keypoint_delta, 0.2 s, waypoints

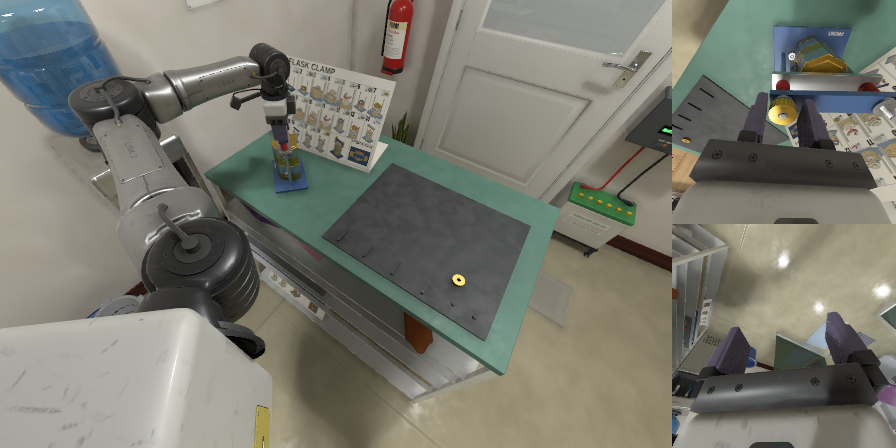R 357 371 -369, 0 100 0, 12 0 -99, 94. L -154 446 671, 0 100 0, -5 0 100, 38. Base. Head 83 53. Camera 670, 0 80 61, 100 0 0

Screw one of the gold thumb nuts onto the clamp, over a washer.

R500499500 L500499500454500472548500528 B500500500 E500500
